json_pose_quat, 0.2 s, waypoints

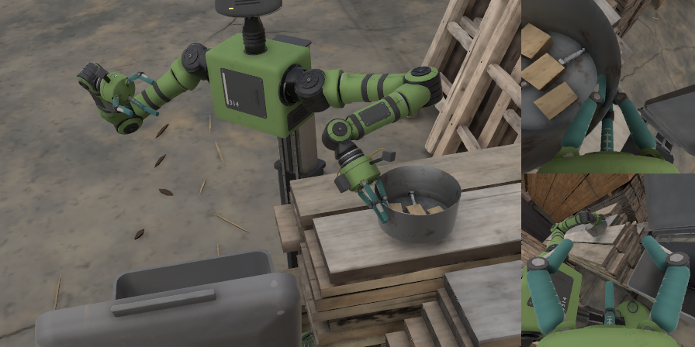R 408 -90 1348, 4 99 -12, 100 -4 -1, 102. L 335 580 1182, 29 74 -60, 73 23 64, 9. Camera 1444 1189 2194, -62 -55 -57, -60 79 -10
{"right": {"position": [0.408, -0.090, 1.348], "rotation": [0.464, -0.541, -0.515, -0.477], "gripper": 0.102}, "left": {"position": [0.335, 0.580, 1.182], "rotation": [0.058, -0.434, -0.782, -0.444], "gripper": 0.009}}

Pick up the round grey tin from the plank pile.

{"left": {"position": [0.335, 0.580, 1.185], "rotation": [0.063, -0.435, -0.780, -0.445], "gripper": 0.000}}
